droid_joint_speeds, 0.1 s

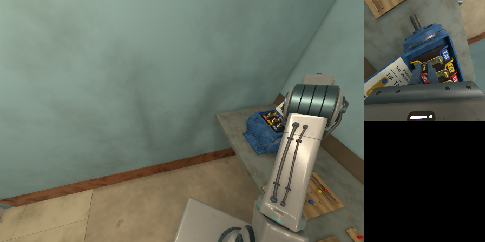R joints -2 46 -26 70 20 68 140, 671 -131 206, 0 0 -100, -26 96 0, 14. Torso joints 546. Base. Camera -3 181 750, 64 26 -73, 38 -92 0

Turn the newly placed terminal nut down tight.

[-0.07, 0.03, -0.14, 0.00, 0.11, 0.02, 0.60, 1.00, 0.000, 0.000, 0.000, 0.00]
